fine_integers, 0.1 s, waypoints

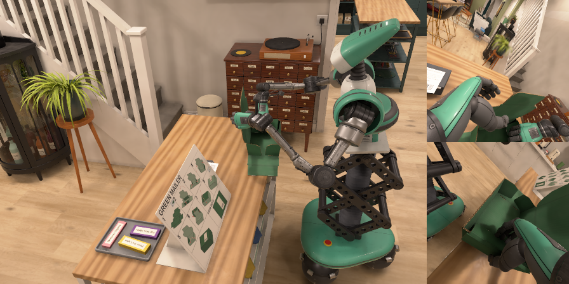R 484 -109 845, 3 -14 -99, -12 98 -14, 43, tips 16 20 124, 21 76 125, 4 78 125, -13 74 121, -27 75 109. L 545 156 1069, 6 -94 -34, -98 -11 15, 52, tips 15 -13 124, 21 -80 125, 3 -81 125, -12 -81 121, -27 -83 109. Base. Camera 248 1603 1884, 25 -80 -55, -96 -26 -6
48403,-10876,84528,-1901,31094,-2154,4261,1572,1975,12423,2120,7640,12531,384,7831,12470,-1286,7405,12142,-2708,7493,10888,54451,15631,106889,15946,-12801,9687,5223,1503,-1324,12437,2110,-8020,12524,345,-8075,12478,-1207,-8137,12137,-2725,-8274,10946,0,0,0

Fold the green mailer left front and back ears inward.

48391,-11359,83531,-1867,31184,-2504,2740,1540,2604,12402,2083,7420,12530,391,7579,12503,-1281,7281,12147,-2715,7474,10888,53566,18719,106567,15778,-13341,10220,5836,1503,-974,12437,2110,-8370,12524,445,-8425,12479,-1207,-8436,12137,-2725,-8624,10946,-3,-19,1
